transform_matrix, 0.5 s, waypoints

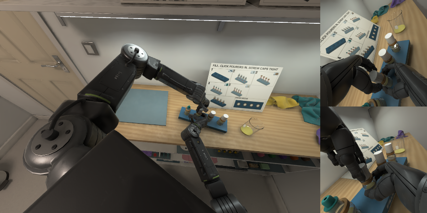R 563 65 907, 73 50 -46, 57 -82 0, 29, tips 13 16 105, 20 58 105, 6 58 105, -8 36 47, -18 35 42. L 565 71 957, -3 1 -100, -93 38 4, 33, tips 13 -17 105, 20 -62 105, 5 -62 106, -8 -34 53, -19 -34 48. Base. Head 36 52. Camera 115 46 1479, 49 36 -79, 59 -81 0
right matrix: 0.380 0.567 0.731 0.563 0.257 -0.824 0.505 0.065 0.888 -0.004 -0.459 0.907; gripper: 0.029; thumb: 0.013 0.016 0.105; index: 0.020 0.058 0.105; middle: 0.006 0.058 0.105; ring: -0.008 0.036 0.047; little: -0.018 0.035 0.042
left matrix: -0.378 -0.925 -0.034 0.565 -0.926 0.378 0.013 0.071 0.001 0.037 -0.999 0.957; gripper: 0.033; thumb: 0.013 -0.017 0.105; index: 0.020 -0.062 0.105; middle: 0.005 -0.062 0.106; ring: -0.008 -0.034 0.053; little: -0.019 -0.034 0.048
base: 0.000 0.000 0.000
head: 0.626 0.910

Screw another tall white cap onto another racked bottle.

right matrix: 0.372 0.573 0.730 0.563 0.258 -0.820 0.511 0.065 0.892 -0.002 -0.453 0.907; gripper: 0.014; thumb: 0.016 0.047 0.094; index: 0.018 0.043 0.100; middle: 0.005 0.043 0.099
left matrix: 0.219 -0.976 -0.004 0.569 -0.976 -0.219 -0.001 0.070 0.000 0.004 -1.000 0.961; gripper: 0.032; thumb: 0.013 -0.016 0.105; ring: -0.008 -0.033 0.056; little: -0.018 -0.033 0.050
